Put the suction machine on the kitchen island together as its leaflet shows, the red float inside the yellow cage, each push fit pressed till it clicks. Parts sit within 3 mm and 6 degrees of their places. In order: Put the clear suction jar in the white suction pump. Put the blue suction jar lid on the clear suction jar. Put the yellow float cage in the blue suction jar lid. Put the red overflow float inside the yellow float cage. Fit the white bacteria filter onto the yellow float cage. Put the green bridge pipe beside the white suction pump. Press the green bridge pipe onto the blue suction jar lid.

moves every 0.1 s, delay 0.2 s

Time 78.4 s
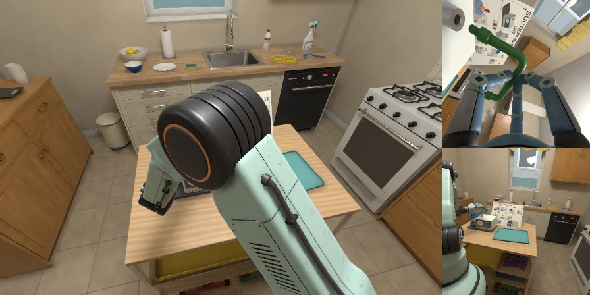C542 R478606382529499596501400499005t500484645i504507643m494507643e499534296

R500509502502501497500
R500511502502501498500
R500510502
R500510501500500499500
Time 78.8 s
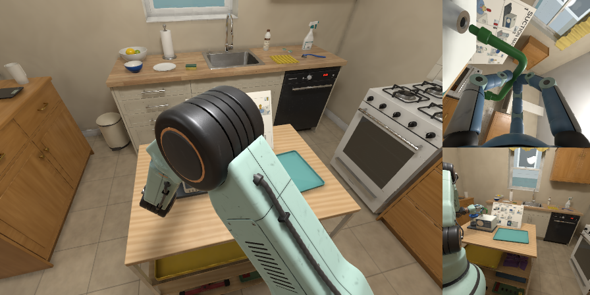C542 R478609383529497596499400497005t500484645i504507643m494507643e497537297

R500510500
R500506500
hold
Rt500528482
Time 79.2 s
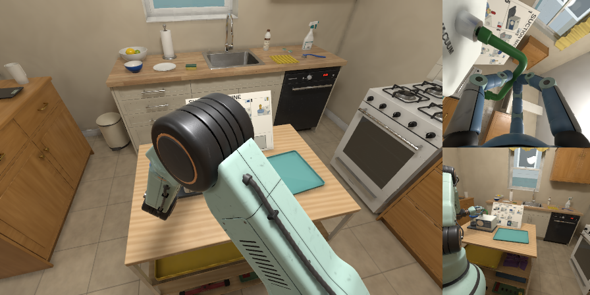C542 R477613383529496596498400497005t500485645i504507643m494507643e495540299

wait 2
Rt500525484i476482476m524483477
Rt500510494i492492492m509492492
Rt500492501i513504502m488504502
Rt500486502i521509504m480508504
Rt500484502i522509504
Rt500490502i517506503
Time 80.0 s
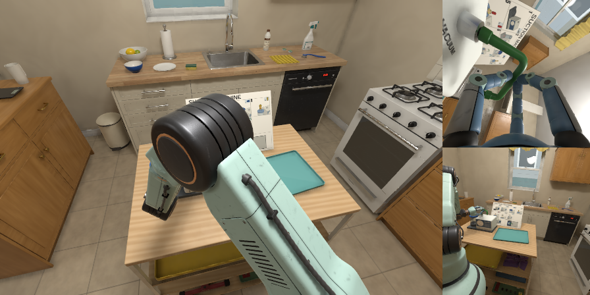C542 R478613383529496596498400497008t500483645i505508643m493507643e495540299

Rt500497500i507502500
Ri501500500
hold
hold
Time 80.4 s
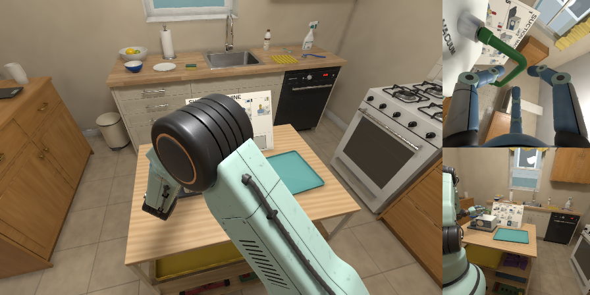C542 R478613383529496596498400497045t500469647i527515647m475514647e495540299

hold
R498500492
R495501485
R495500486498503495500
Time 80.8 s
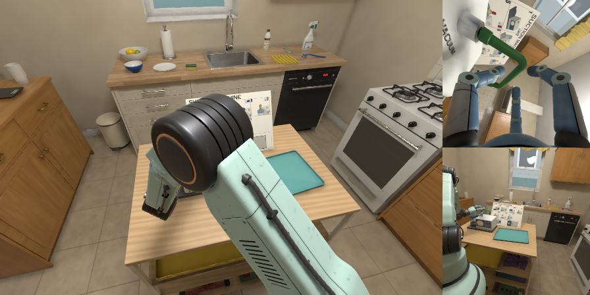C542 R478613383529496596498400497044t500470646i526515647m474515647e495540299

R496500491496506490500
R497500494494507488500
R498500495492508486500
R498499496491509486500
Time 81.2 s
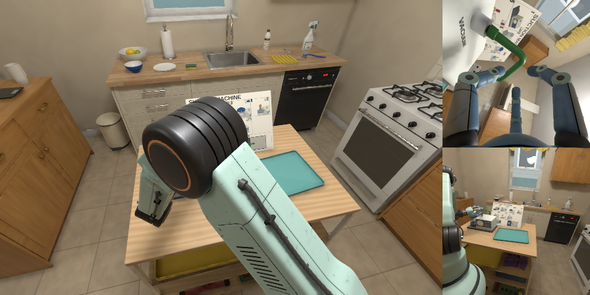C542 R476613378533497594490400500044t500470646i526515647m474515647e492540297

R497499496491508486500
R498499497490508487500
R498498497489508487500
R498498497489507487500
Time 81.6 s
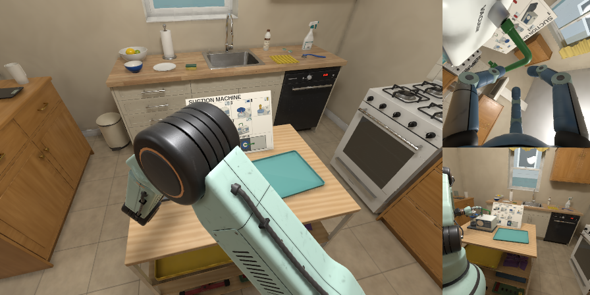C542 R475613375544500590470406515044t500470646i526515647m474515647e490542295

R498498497488507488500
R498497498488507488500
R498496498487506488500
R498496499486506489500
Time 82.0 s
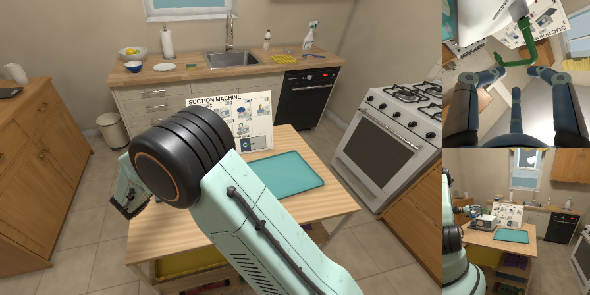C542 R475613374553505584457416532044t500470646i526515647m474515647e489542295

R499496500486506489500
R499496500486505489500
R499496500486504490500
R499496501485504491500
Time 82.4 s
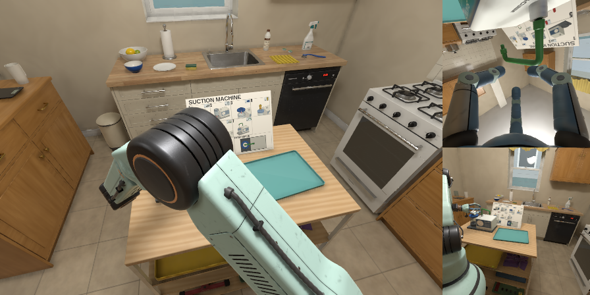C542 R474611373563511577448433553044t500470646i526515647m474515647e488543295

R500496502484504491500
R500496502484504491500
R499496502484503492500
R499496502483502493500
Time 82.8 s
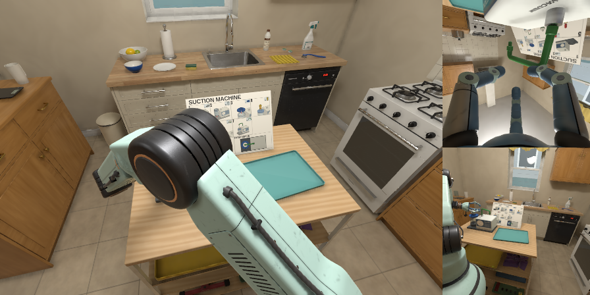C542 R474610373570518569443455569044t500470646i526515647m474515647e488544296

R500496502483502493500
R501496502483501493500
R500496503482501494500
R500496503482501495500
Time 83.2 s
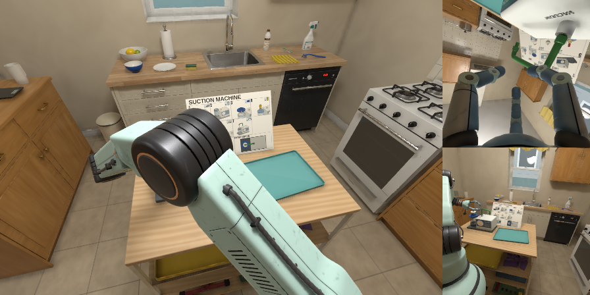C542 R474608374576527560442485580044t500470646i526515647m474515647e488545297

R500497502482500495500
R500497502482499496500
R500496503482498496500
R501496503482498497500
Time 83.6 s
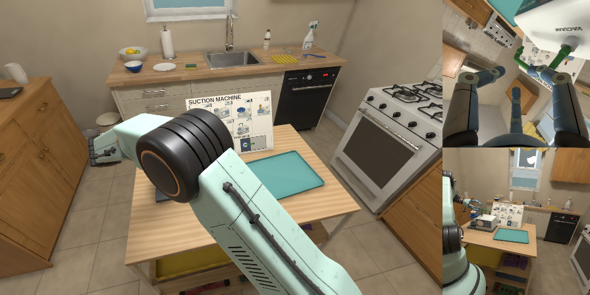C542 R474607374579535550443512581044t500470646i526515647m474515647e489546299

R501497503482498498500
R500497503482497498500
R500497503482496498500
R500497502482495499500
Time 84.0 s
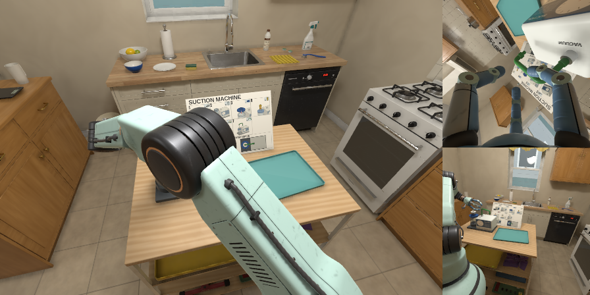C542 R474605375579543543442533574044t500470646i526515647m474515647e490547301

R501497502482495500500
R501496503482495500500
R501497503483494500500
R500497503483493501500
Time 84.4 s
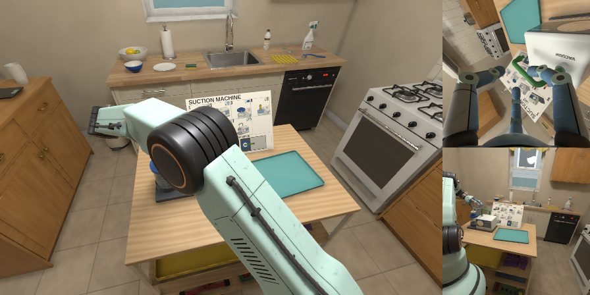C542 R474604376577554533438555555044t500470646i526515647m474515647e491547303

R501497503483493502500
R501497503484492502500
R501497503484491502500
R501497503484491503500
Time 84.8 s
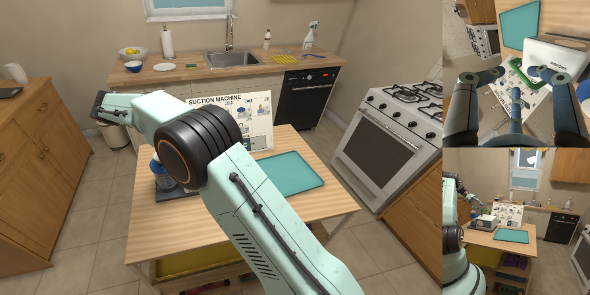C542 R475603377574563526432566533044t500470646i526515647m474515647e492548305

R501497503484491504500
R501497503485491504500
R501497503485490504500
R501497503486489504500
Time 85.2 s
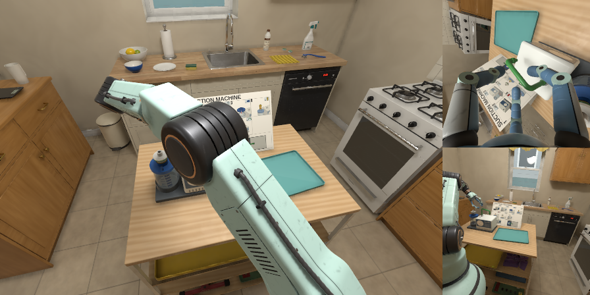C542 R475602378568571519427568506044t500470646i526515647m474515647e495547307

R501497503486488505500
R501497503487488506500
R501497503487488506500
R502497503488487506500
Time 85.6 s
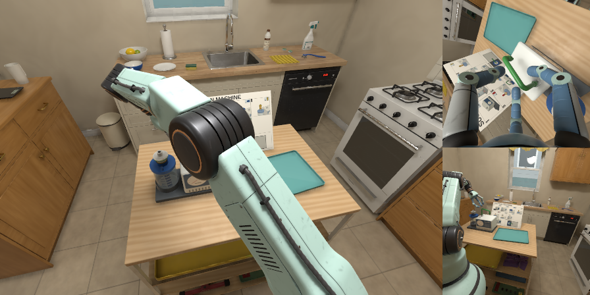C542 R475601379560579513424561479044t500470646i526515647m474515647e497547309

R501498504489487506500
R501498504489487506500
R501498504489486506500
R502498503490485507500
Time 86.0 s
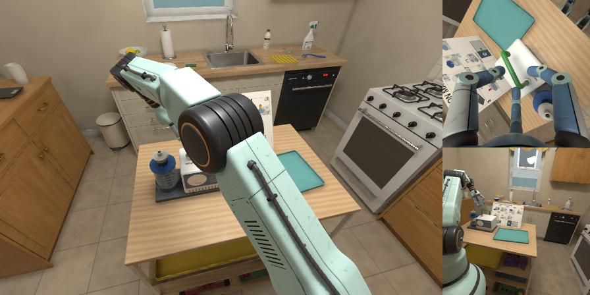C542 R475600381551586508426548454044t500470646i526515647m474515647e500545310

R502498503491486507500
R501498504492486508500
R501499504492485508500
R502500504493484507500
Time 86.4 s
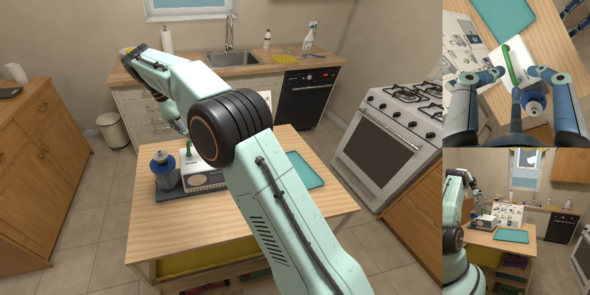C542 R475599382541591504434532432044t500470646i526515647m474515647e504543311

R502500504494485507500
R501500502496491505500
R500500501
hold
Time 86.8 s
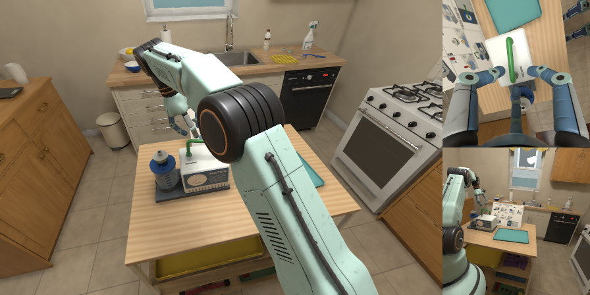C542 R476599384529596502449518416044t500470646i526515647m474515647e508541312

hold
R501501501498493503500
R502502502496486506500
R502502503496484508500
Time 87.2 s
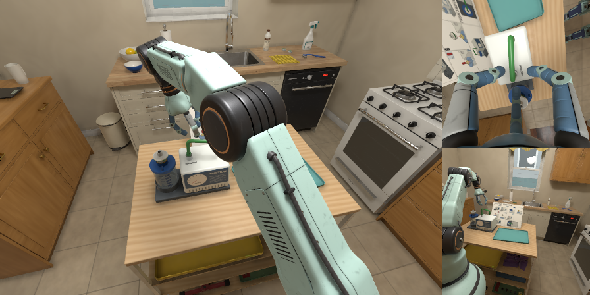C542 R476599384528596502451515414044t500470646i526515647m474515647e508541312

R501503503496484509500
R501504502497484508500
R501505501497483508500
R501504500498483508500
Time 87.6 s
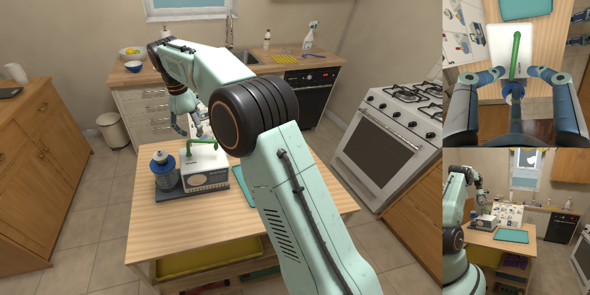C542 R476601385517599501471506404044t500470646i526515647m474515647e512538311

R501504501499484508500
R501505501499486507500
R501507500500489505500
R501505500500494503500
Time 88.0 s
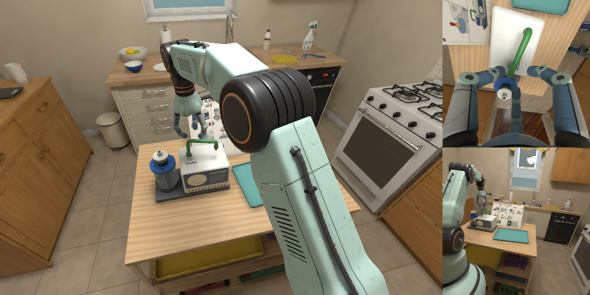C542 R476603385505600500496500400044t500470646i526515647m474515647e516535310

R500501500
hold
hold
hold
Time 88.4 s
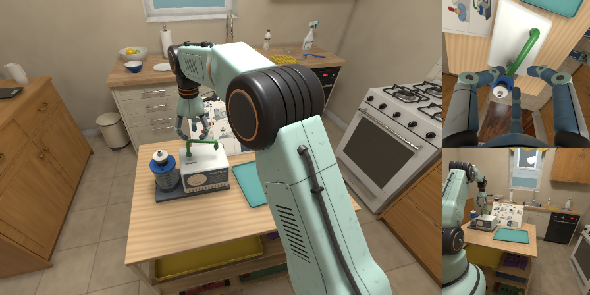C542 R476605385500600500506500400044t500470646i526515647m474515647e518534310

R500509501500501500500
R500517501500502500500
R500518501500502500500
R500515500
R500509500
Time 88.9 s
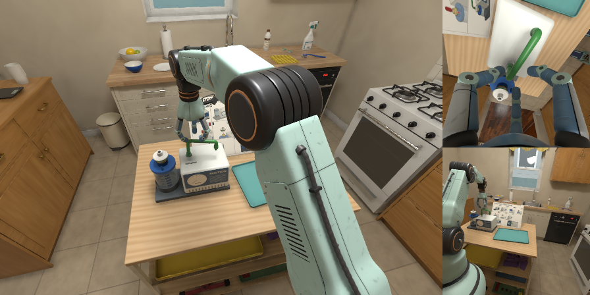C542 R476608386500600500505500400044t500470646i526515647m474515647e517535310

hold
R500501500
hold
Rt500505500i495497500m506497500
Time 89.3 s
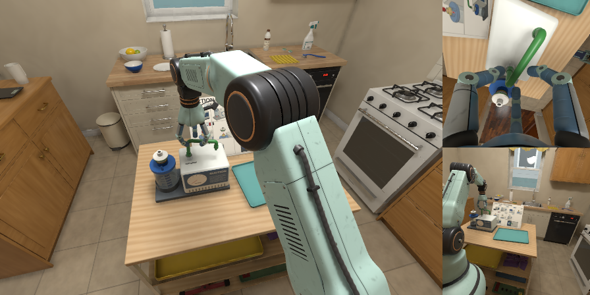C542 R476612386500600500504500400044t500470646i526515647m474515647e517535311

Rt500511500i490494500m511494500
Rt500511500i490494500m511494500
Rt500512500i489494500m512493499
Rt500511500i491494500m506497499
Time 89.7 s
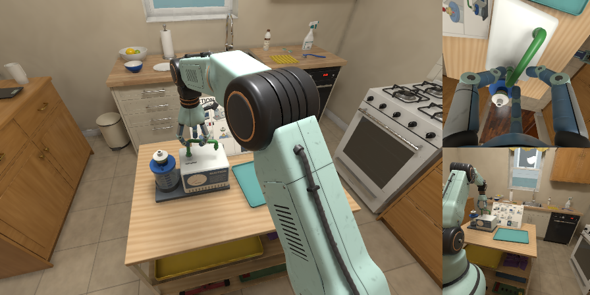C542 R476613386500600500504500400035t500474646i522513647m478513647e517535311

Rt500499500i495497500m501499499
Rt500502499i498498499m503497499
Rt500510495i489492493m512491494
Rt500519491i482488487m520487488
